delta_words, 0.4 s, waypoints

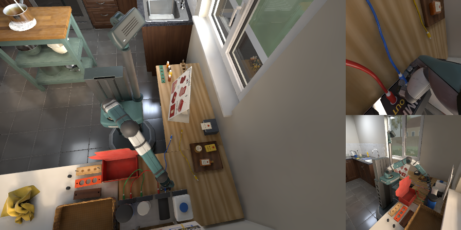R 20 1241 13, -34 80 -50, 88 45 13, 2, tips 18 34 106, 18 58 108, 6 45 63. Base. Camera 2037, 6 89 44, 100 -6 0

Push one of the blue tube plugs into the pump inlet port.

R right 1 up 2 near 3 tipaway 0 close 2t501514493i503485490m500500500 B500500500
